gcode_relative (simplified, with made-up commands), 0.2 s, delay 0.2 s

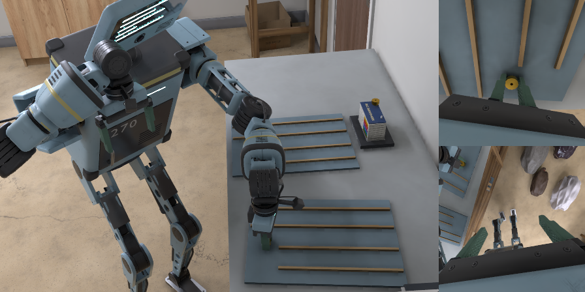R 398 -167 363, 0 0 -100, 0 -100 0, 110. L 637 44 21, 0 0 -100, 58 -81 0, 25. Base. Camera 1382 -614 1088, -65 47 -59, 63 77 -9

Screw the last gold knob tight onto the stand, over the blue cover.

T2 G91 G1 X-0.2 Y1.5 Z16.4 A0.0 B0.0 C0.3 S15.5
